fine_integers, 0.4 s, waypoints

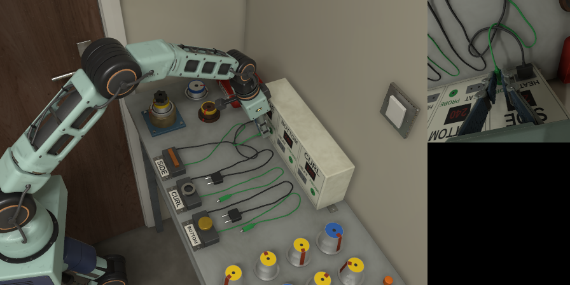R 653 284 64, 31 9 -95, -27 96 0, 12. Camera 386 -609 1083, 9 64 -76, 99 -14 0
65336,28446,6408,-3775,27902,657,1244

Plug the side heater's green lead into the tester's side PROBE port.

67118,28881,6486,-3733,27610,773,0
